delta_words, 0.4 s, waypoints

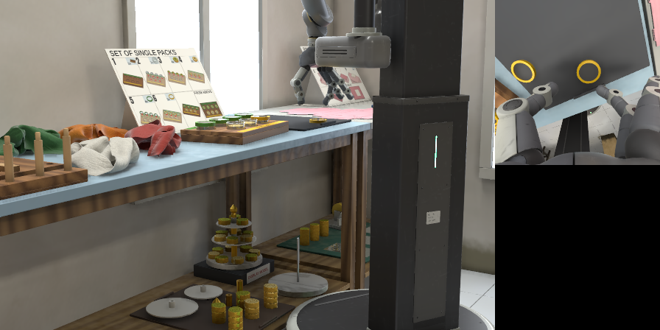R 225 186 2393, -4 100 -2, 92 5 39, 70, tips 0 -48 174, 30 123 159, 0 46 177, -30 125 157. Base. Camera 277, 0 17 99, 100 1 0

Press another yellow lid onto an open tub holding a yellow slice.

R right 17 down 37 away 20 cw 5t500500500i500503497m500499500r500500500 B500500500
